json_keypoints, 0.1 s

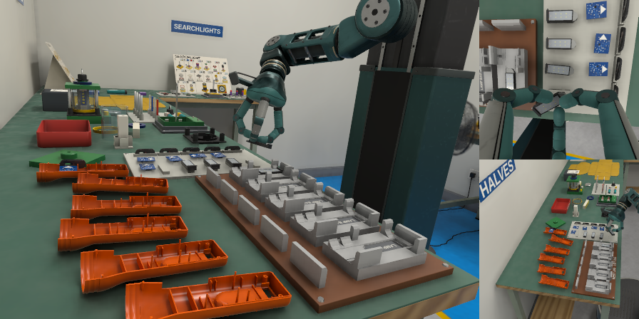R 237 -67 56, 27 12 -95, -38 -90 -22, 16, tips 0 -19 137, 8 5 132, -17 10 136. Base. Camera 537 634 225, -35 -90 -27, -94 34 8
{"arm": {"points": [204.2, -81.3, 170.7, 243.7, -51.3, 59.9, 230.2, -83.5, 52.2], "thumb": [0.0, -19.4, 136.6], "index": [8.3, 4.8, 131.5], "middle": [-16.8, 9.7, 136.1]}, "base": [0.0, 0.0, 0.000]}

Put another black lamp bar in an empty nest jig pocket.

{"arm": {"points": [220.3, -35.8, 173.3, 242.6, -12.0, 57.4, 239.3, -32.4, 54.5], "thumb": [0.0, -13.0, 132.5], "index": [9.3, 5.8, 132.5], "middle": [-9.8, 4.7, 132.1]}}
